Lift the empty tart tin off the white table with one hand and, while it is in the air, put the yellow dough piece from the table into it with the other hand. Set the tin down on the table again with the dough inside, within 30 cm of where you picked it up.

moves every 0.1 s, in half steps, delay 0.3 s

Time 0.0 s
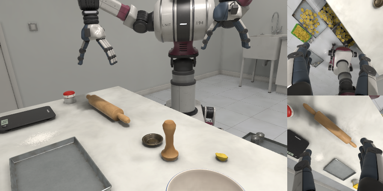C519 R449532467500600500598500480126t500425645i523574647m500574647r477574647e428454540 L575522445500600500402500520126t500576645i523426647m500426647r477426647e639435484

hold
Li500498499r500498499
Li500490495r500490495
Li500486493r500486493
Li500481489r500481489
Li500485491r500485491
Li500488492r500488492
R500500500 Li500491493r500491493
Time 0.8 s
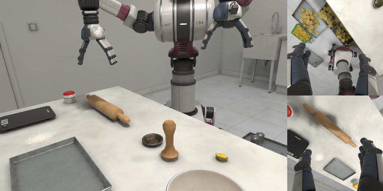C519 R449532467500600500598500480126t500425645i523574647m500574647r477574647e428454540 L575522445500600500402500520126t500576645i523415641m500426647r477415641e639435484

hold
hold
Ri500503499r500503499
Ri500511495r500511495
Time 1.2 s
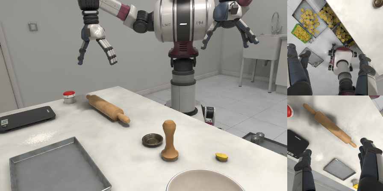C519 R449532467500600500598500480126t500425645i523574647m500574647r477574647e428454540 L575522445500600500402500520126t500576645i523401632m500426647r477401632e639435484

Ri500520489r500520489
Ri500519489r500519489
Ri500516489r500516489
Ri500511491r500511491
Ri500507494r500507494
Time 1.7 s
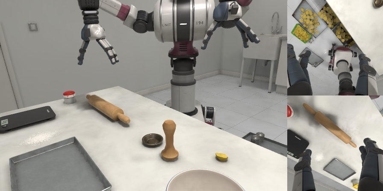C519 R449532467500600500598500480126t500425645i523584642m500574647r477584642e428454540 L575522445500600500402500520126t500576645i523398629m500426647r477398629e639435484

hold
Rt500501500m500499500 Lt500499500m500501500
R509506489498494498500t500509500m500491500 Lt500491500m500509500
R522518474496486498500t500512500m500488500 Lt500488500m500512500
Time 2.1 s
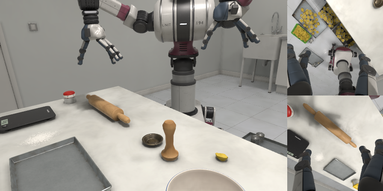C519 R449532467500600500598500480126t500424645i523601630m500574647r477601630e428454540 L575522445500600500402500520126t500576645i523398629m500426647r477398629e639435484

R534530457492476497500t500511500m500489500 Lt500489500m500511500
R543538444490470495500t500509499m500490499 Lt500492499m500511499
R547540438488466495500t500507499m500489499 Lt500493500m500511500
R550542435485464493500t500506500m500496500 Lt500494500m500511500
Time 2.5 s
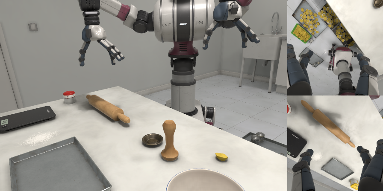C519 R451534464501600499599499485116t500432646i523602629m500565647r477602629e429454538 L575521446500600500402500520116t500568646i523398629m500435647r477398629e639435484

R552542435485464493500t500507500m500495500 Lt500493500m500512500
R550544433485464493500t500502500m500497500 Lt500493499m500512500
R550544433485464493500t500503501i500498502m500486500r500498502 Lt500492499m500512500
R550544433485464493500t500501500i500501500m500499500r500501500e518546448 Lt500492499m500512500
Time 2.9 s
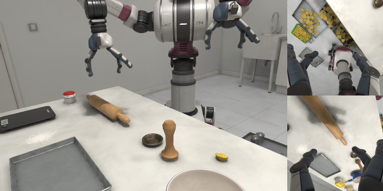C519 R461542451505600492600495508095t500441645i523602629m500553646r477602629e433457527 L575522445500600500402500520093t500559646i523398629m500448647r477398629e639435484

R550542433485464493500t500504499 Lt500491500m500511500
R549544435486464495500 Lt500491500m500505500
R550544433486464495500 Lt500490500m500504500
R552544433485464493500t500501500 Lt500491500m500502500
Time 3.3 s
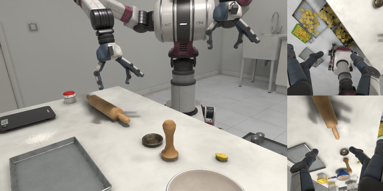C519 R470550439512598486595493531084t500444646i523602630m500546647r477602630e437464515 L575522445500600500402500520074t500552645i523398629m500461647r477398629e639435484

R550542433485464493500 Lt500493500m500501500
R548542433485464493500i500502498 Lt500494500i500502501m500511498r500502501
R547540438486466495500r500502498 Lt500497500i500499500m500501500r500499500
R543538444488470495500 Lt500495500m500498500
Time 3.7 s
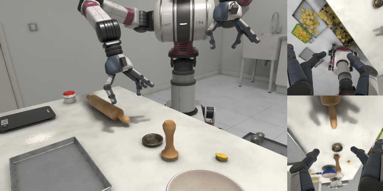C519 R482560424521596481581494558085t500448645i523601630m500550647r477601630e443475504 L575522445500600500402500520054t500541645i523398629m500469647r477398629e639435484

R536532451490474495500
R530526457490478497500
R523522468492484497500
R518516476494488499500
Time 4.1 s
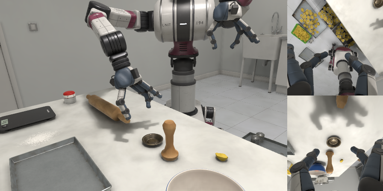C519 R492568411530593479565496576085t500448645i523601631m500550647r477601631e452487495 L575522445500600500402500520046t500535645i523398629m500472646r477398629e639435484

R513510483496492498500
R507504489
R502504498498498500500
R500502500
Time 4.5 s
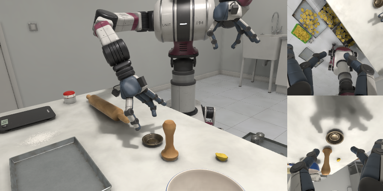C519 R498573404535591478554499584085t500448645i523601631m500550647r477601631e460496490 L575522445500600500402500520046t500533645i523397629m500470646r477397629e639435484

hold
hold
R506518497
R512538497
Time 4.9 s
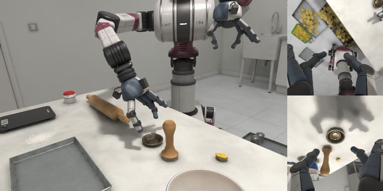C519 R499574402536591478552500585085t500448645i523601631m500550647r477601631e461497489 L575522445500600500402500520045t500533645i523397629m500469646r477397629e639435484

R516554495
R514554495
R510550497
R504542500
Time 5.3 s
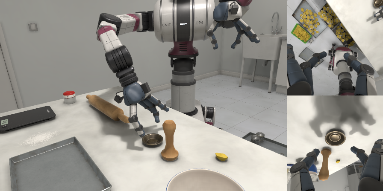C519 R500579402536591478552500585085t500448645i523601631m500550647r477601631e463499489 L575522445500600500402500520045t500533645i523397629m500469646r477397629e639435484

R500532500
R500520498
R502512500
R502512500
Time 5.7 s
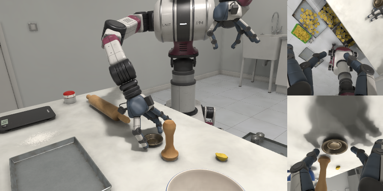C519 R502589401536591478552500585085t500448645i523601631m500550647r477601631e468506487 L575522445500600500402500520045t500533645i523397629m500469646r477397629e639435484

hold
Rm500500501
hold
hold
R502506500t500505500i500502498m500494501r500502498
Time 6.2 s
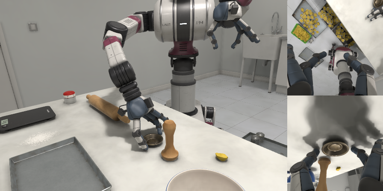C519 R502590401536591478552500585085t500448645i523601631m500551646r477601631e469508487 L575521446500600500402500520045t500533645i523397629m500469646r477397629e639435484

R502500500 L497502494
L492516479494502503500
Rm500494500 L486532459488506505500
R500500500t500502500 L479546442484510505500
Rt500497500i500502498m500495500 L476556428481510508500e475532464
Rt500499500m500498500r500502498 L473562420479510508500e477538462
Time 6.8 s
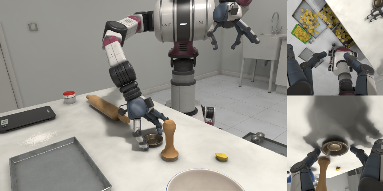C519 R502589401536591478552500585080t500451645i523601631m500548647r477600631e469508487 L575523444499600499402500520045t500533645i523397629m500469646r477397629e639436483

Rt500504500i500500499m500492500r500500499 L473566418479512508500e472542460
Ri500498502r500497502 L473566418479512508500e471540464
Rt500505500i500497503m500493500r500497503 L471564420477512510500e469540467
Rt500506500i500497502m500494500r500498501 L471566420477510510500e469544465
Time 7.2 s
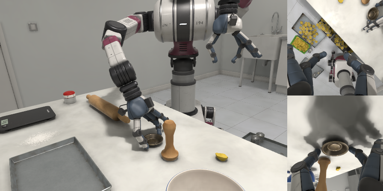C519 R502589401536591478552500585076t500451645i523600631m500544646r477600631e468507487 L570534430494599487404498527045t500533645i523397629m500469646r477397629e634442476

R500498500r500499500 L473566418477510510500e465550467
R500484500t500506500i500497502m500494500r500498501 L473566418477512510500e467556467
R502464500i500495503m500493499r500494504 L473564418477512508500e467560469
R515444507500498500500i500495504r500493504e480466504 L473566420477512508500e465566471
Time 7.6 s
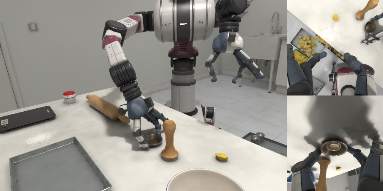C519 R502589401536591478552500585068t500454645i523596635m500539646r477595636e468507487 L564547413487595473407497536045t500533645i523397629m500469646r477397629e627451468

R529432511500494500500i500495503 L473562420477510510500e466566475
R544438516500480500500 L476558428479510510500e468566479
R554456521502468500500t500504500i500501499m500495500r500501500 L478554434481508508500e472568482
R566468524502464498500i500501499r500502499 L481546441484508505500
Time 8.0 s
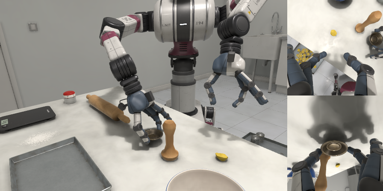C519 R503583402536591478552501586067t500455645i523591638m500539647r477589639e465503488 L558561395479590461410498544045t500533645i523397629m500469646r477397629e620464462

R571470526500464498500i500501499r500502499 L484536453486506505500
R566474524500468500500m500494499 L489526465488504505500
R554480521502474500500m500493499 L492520473492504503500
R544484518502478500500i500499501r500499500 L494512482494502503500
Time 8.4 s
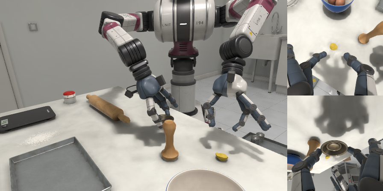C519 R514572406539591485535500594067t500455645i523589639m500540647r477588640e466497487 L553572382471583452413499550045t500533645i523397629m500469646r477397629e615479458

R533486513500484500500 L497506490
R521490508500490500500m500494500
hold
hold
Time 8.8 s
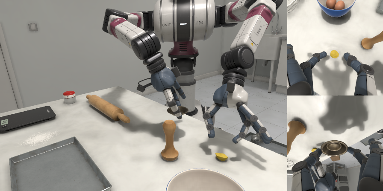C519 R526568411542591494516500599067t500455645i523589639m500539646r477589639e471495485 L551576376468579448415500552045t500533645i523397629m500469646r477397629e613486457

Ri500501499r500501500 L500500500
hold
L500512498
L497532494
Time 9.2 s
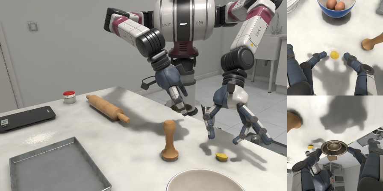C519 R529566412542591495511500599067t500455645i523588640m500540647r477588639e472494485 L551576375468579447415500552045t500533645i523397629m500469646r477397629e612486457

L495548492
L497550494
L500542496
R500500500 L500530498
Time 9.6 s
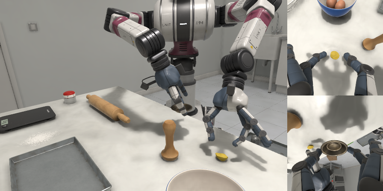C519 R529566412542591495511500599067t500455645i523589639m500540647r477589639e472494485 L551579375468579448415500552045t500533645i523397629m500469646r477397629e611489456

L498518500
L498510500
L500504500
hold
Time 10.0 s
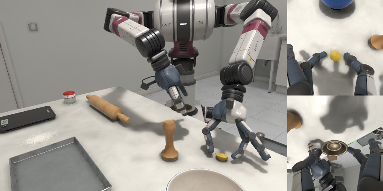C519 R528566412542591495511500599067t500455645i523589639m500540647r477589639e472494485 L550588374468579448415500552045t500533645i523397629m500469646r477397629e609497457

hold
hold
Lt500486500m500507501
hold
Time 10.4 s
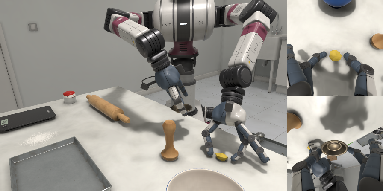C519 R529566412542591495511500599067t500455645i523589639m500540647r477589639e472494485 L550589374468579447415500552045t500533645i523397629m500469646r477397629e608498457

Lt500488500m500508501
Lm500509500
Lm500508499
hold
hold
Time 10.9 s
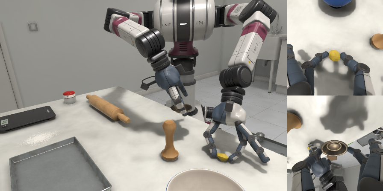C519 R529566412542591495511500599067t500455645i523589639m500540647r477589639e472494485 L550589374468579447415500552028t500521645i523397629m500476647r477397629e608498457

hold
hold
L500482500
L500460502
L499436514500502500500e520436500
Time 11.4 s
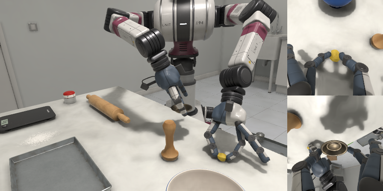C519 R529566412542591495511500599067t500455645i523589639m500540647r477589639e472494485 L550589374468579447415500552019t500519645i523397629m500482647r477397629e609498457

L500428528500506500500e528424502
L500444528498518504500
L502468524499530506500
L504482524497534508500
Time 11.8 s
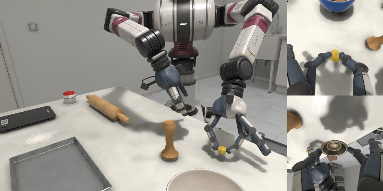C519 R529566412542591495511500599067t500455645i523589639m500540647r477589639e472494485 L550584374468579447415500552019t500519645i523397629m500483647r477397629e610490456

L504480526497536510500
L501478532497538510500
L503476534495538510500
L503476536495536510500
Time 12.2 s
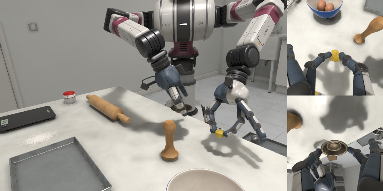C519 R529567412542591495511500599067t500455645i523589639m500540647r477589639e472494485 L550573381456576453425498567018t500519645i523397629m500483647r477397629e622486457

L503476536495536510500
L501476536497538510500
L501476536497538510500
L501478536495536510500
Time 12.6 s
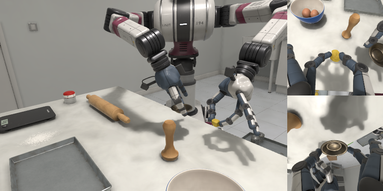C519 R529566412542591495511500599067t500455645i523589639m500540647r477589639e472494485 L550568388440572464445496584018t500519645i523397629m500483647r477397629e638494458

L501478536495536508500
L501480534497538508500
L501480530497538510500e503534508
L498484526495536510500e494532505
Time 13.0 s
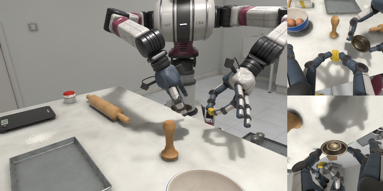C519 R529566412542591495511500599067t500455645i523589639m500540647r477589639e472494485 L551563396428566479469496595018t500519645i523397629m500483647r477397629e647503462

L494488523495534508500e486524499
L486488525497528506500
L478490526499522506500
L466494525
